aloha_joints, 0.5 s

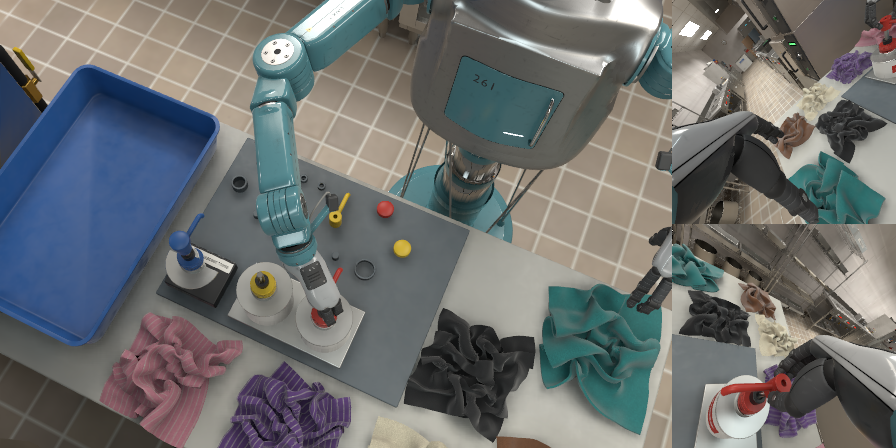R joints 86 29 -76 63 92 -61 -21, 617 -146 1128, 0 0 -100, 63 78 0, 20, tips 15 30 124, 24 65 125, 7 65 125. L joints 85 80 -54 134 79 -89 52, 381 318 1243, 0 0 -100, -100 0 0, 96, tips 15 12 123, 21 -106 124, 4 -106 125. Torso joints 423. Base. Camera 868 -6 2198, -34 -16 -93, -43 90 0
[1.484, 1.401, -0.939, 2.342, 1.383, -1.551, 0.904, 1.00, 0.015, 0.012, 0.123, 0.021, -0.106, 0.124, 0.004, -0.106, 0.125, 1.504, 0.507, -1.334, 1.102, 1.611, -1.071, -0.359, 0.21, 0.015, 0.030, 0.124, 0.024, 0.065, 0.125, 0.007, 0.065, 0.125, 0.423, 0.000, 0.000, 0.000]

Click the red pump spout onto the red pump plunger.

[1.484, 1.401, -0.939, 2.342, 1.383, -1.551, 0.904, 1.00, 0.015, 0.012, 0.123, 0.021, -0.106, 0.124, 0.004, -0.106, 0.125, 1.480, 0.506, -1.335, 1.100, 1.602, -1.050, -0.367, 0.05, 0.018, 0.053, 0.115, 0.022, 0.053, 0.122, 0.006, 0.053, 0.120, 0.423, 0.000, 0.000, 0.000]
